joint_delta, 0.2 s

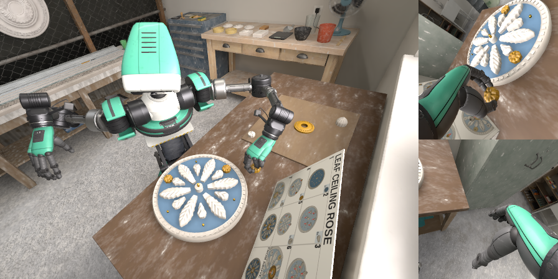R joints 112 129 -42 137 108 -95 33, 285 -414 1021, -2 2 -100, 93 -36 -2, 96, tips 15 -12 123, 21 106 124, 4 107 126, -12 107 121, -28 104 102. L joints 113 62 -83 94 119 -74 -59, 566 216 887, 13 2 -99, -5 100 1, 28, tips 15 -26 124, 23 -69 125, 5 -69 125, -10 -43 56, -22 -41 51. Torso joints 109. Base. Camera 930 -107 1486, -68 27 -68, 45 89 -10

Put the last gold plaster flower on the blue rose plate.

R500499501499500500500500t500500500i500500500m500500500r500500500l500499500 L503415495465495512507485t503475492i498514496m501513495r500501500l501501501 B500500500
